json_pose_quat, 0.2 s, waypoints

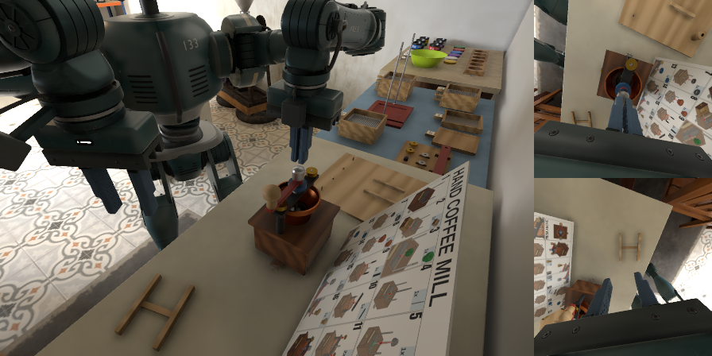R 497 -118 273, 0 -1 -100, -50 -86 1, 40. L 458 160 245, -1 0 -100, 83 55 -1, 4. Base. Camera 804 -61 512, -72 32 -62, 42 91 -2
{"right": {"position": [0.497, -0.118, 0.273], "rotation": [0.004, 0.965, -0.261, -0.001], "gripper": 0.040}, "left": {"position": [0.458, 0.160, 0.245], "rotation": [0.004, -0.474, -0.881, 0.002], "gripper": 0.004}, "base": [0.000, 0.000, 0.000]}

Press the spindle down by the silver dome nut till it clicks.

{"right": {"position": [0.496, -0.117, 0.272]}, "left": {"position": [0.440, 0.170, 0.277], "rotation": [0.003, -0.474, -0.880, 0.002], "gripper": 0.044}}
